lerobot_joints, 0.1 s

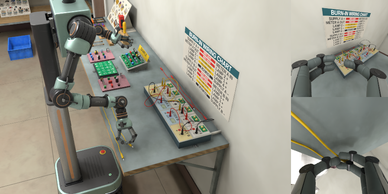R joints -35 13 108 -26 -78 42, 208 -430 33, 0 -59 -81, 88 -38 27, 0, tips 0 -7 128, 12 6 129, -12 -1 128. L joints -32 21 139 48 -38 60, 422 148 324, 77 -54 -33, -57 -82 0, 18, tips 0 18 130, 12 -17 130, -12 -17 130. Torso joints 870. Base. Camera -94 -1556 1197, 27 76 -59, 94 -34 0
{"right_j1.pos": -34.8, "right_j2.pos": 12.7, "right_j3.pos": 107.7, "right_j4.pos": -25.7, "right_j5.pos": -78.3, "right_j6.pos": 41.6, "right_grip.pos": 0, "right_thumb_x.pos": 0.0, "right_thumb_y.pos": -6.5, "right_thumb_z.pos": 128.3, "right_index_x.pos": 11.5, "right_index_y.pos": 6.1, "right_index_z.pos": 129.4, "right_middle_x.pos": -11.5, "right_middle_y.pos": -0.6, "right_middle_z.pos": 127.6, "left_j1.pos": -31.8, "left_j2.pos": 21.1, "left_j3.pos": 138.7, "left_j4.pos": 48.0, "left_j5.pos": -38.3, "left_j6.pos": 59.6, "left_grip.pos": 14, "left_thumb_x.pos": 0.0, "left_thumb_y.pos": 18.2, "left_thumb_z.pos": 129.7, "left_index_x.pos": 11.5, "left_index_y.pos": -17.1, "left_index_z.pos": 130.4, "left_middle_x.pos": -11.5, "left_middle_y.pos": -17.1, "left_middle_z.pos": 130.4, "t1.pos": 870.1, "forward.pos": 0.0, "left.pos": 0.0, "turn_left.pos": 0.0}

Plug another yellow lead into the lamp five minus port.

{"right_j1.pos": -35.7, "right_j2.pos": 13.5, "right_j3.pos": 110.9, "right_j4.pos": -25.0, "right_j5.pos": -80.6, "right_j6.pos": 41.0, "right_grip.pos": 0, "right_thumb_x.pos": 0.0, "right_thumb_y.pos": -1.3, "right_thumb_z.pos": 125.0, "right_index_x.pos": 11.5, "right_index_y.pos": -0.8, "right_index_z.pos": 127.1, "right_middle_x.pos": -11.5, "right_middle_y.pos": -1.8, "right_middle_z.pos": 127.3, "left_j1.pos": -31.8, "left_j2.pos": 21.0, "left_j3.pos": 138.7, "left_j4.pos": 47.9, "left_j5.pos": -38.4, "left_j6.pos": 59.6, "left_grip.pos": 15, "left_thumb_x.pos": 0.0, "left_thumb_y.pos": 18.7, "left_thumb_z.pos": 129.2, "left_index_x.pos": 11.5, "left_index_y.pos": -17.0, "left_index_z.pos": 130.6, "left_middle_x.pos": -11.5, "left_middle_y.pos": -17.0, "left_middle_z.pos": 130.7, "t1.pos": 870.1, "forward.pos": -0.1, "left.pos": 0.1, "turn_left.pos": 0.0}
